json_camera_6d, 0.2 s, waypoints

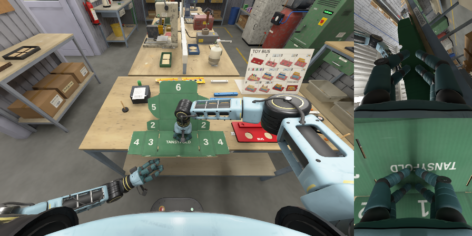R 29 104 652, 0 62 78, -100 -3 3, 8, tips 18 -13 131, 19 12 131, -19 12 131, -19 -12 131. L -88 224 563, 87 -46 18, -21 0 98, 10, tips 19 12 131, 19 -14 131, -19 -13 131, -19 13 131. Base. Head 0 52. Camera 1444, 0 -62 -78
{"right": {"position": [0.029, 0.104, 0.652], "rotation": [-0.041, 0.783, -0.621, -0.999, -0.032, 0.026], "gripper": 0.008, "thumb": [0.018, -0.013, 0.131], "index": [0.019, 0.012, 0.131], "middle": [-0.019, 0.012, 0.131], "ring": [-0.019, -0.012, 0.131]}, "left": {"position": [-0.088, 0.224, 0.563], "rotation": [0.449, 0.889, 0.093, -0.206, 0.001, 0.979], "gripper": 0.010, "thumb": [0.019, 0.012, 0.131], "index": [0.019, -0.014, 0.131], "middle": [-0.019, -0.013, 0.131], "ring": [-0.019, 0.013, 0.131]}, "base": [0.000, 0.000, 0.000], "head": [-0.002, 0.902]}

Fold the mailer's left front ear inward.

{"right": {"position": [0.031, 0.113, 0.659], "rotation": [-0.040, 0.782, -0.622, -0.999, -0.032, 0.024], "gripper": 0.013, "thumb": [0.019, -0.016, 0.132], "index": [0.019, 0.012, 0.132], "middle": [-0.019, 0.012, 0.132], "ring": [-0.019, -0.014, 0.132]}, "left": {"position": [-0.114, 0.228, 0.550], "rotation": [0.313, 0.949, -0.019, -0.320, 0.124, 0.939], "gripper": 0.000, "thumb": [0.019, 0.006, 0.129], "index": [0.019, -0.006, 0.128], "middle": [-0.019, -0.004, 0.128], "ring": [-0.019, 0.004, 0.128]}, "base": [0.000, 0.000, 0.000], "head": [-0.003, 0.902]}
